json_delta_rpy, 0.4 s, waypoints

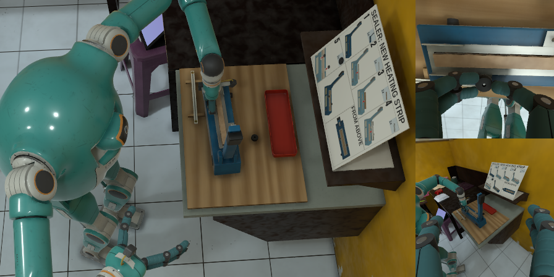R 412 -277 547, 24 93 -30, 97 -26 -4, 126, tips 0 -75 146, 12 74 147, -12 74 147. L 335 331 95, 0 0 -100, 44 -90 0, 16, tips 0 18 129, 12 -16 131, -12 -16 131. Base. Camera 634 -633 1816, -14 43 -89, 94 34 2

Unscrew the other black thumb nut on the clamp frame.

{"right": {"position": {"x": -0.1, "y": -0.3, "z": 0.3}}, "left": {"position": {"x": 2.3, "y": 0.1, "z": -0.9}, "rotation": {"roll": 0.1, "pitch": 0.1, "yaw": 51.9}, "grip": 0.02, "thumb": {"thumb_x": 0.0, "thumb_y": -6.0, "thumb_z": -3.0}, "index": {"index_x": 0.0, "index_y": 7.3, "index_z": -3.3}, "middle": {"middle_x": 0.0, "middle_y": 7.2, "middle_z": -3.3}}, "base": {"forward": -0.1, "left": 0.0, "turn_left": 0.0}}
